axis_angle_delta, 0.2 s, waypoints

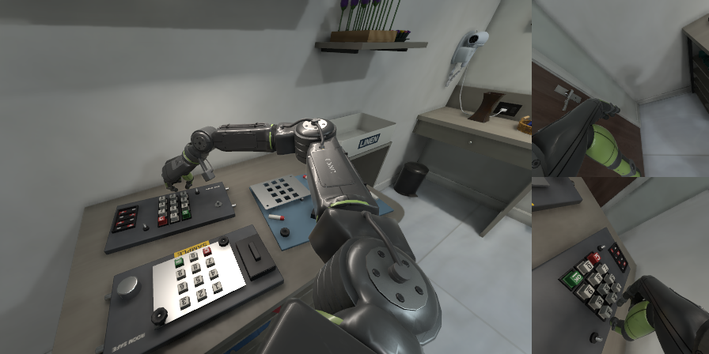R 609 -326 65, 35 -20 -92, 52 86 0, 11, tips 15 29 124, 15 66 126, 7 44 66, -10 42 59, -22 41 53. L 385 445 226, 0 0 -100, -100 0 0, 96, tips 15 12 123, 21 -106 124, 4 -106 125, -13 -107 122, -28 -104 102. Base. Head -54 35. Camera 72 -71 476, 48 -66 -58, -81 -58 0

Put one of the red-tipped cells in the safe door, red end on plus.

right position: 0.0 0.0 0.4; gripper: 1.0; thumb: 0.0 0.0 0.0; index: 0.0 -0.1 -0.1; middle: -0.1 -0.2 0.7; ring: -0.1 -0.1 0.6; little: 0.0 -0.1 0.4
left position: 0.0 0.0 0.0
base: 0.0 0.1 0.0
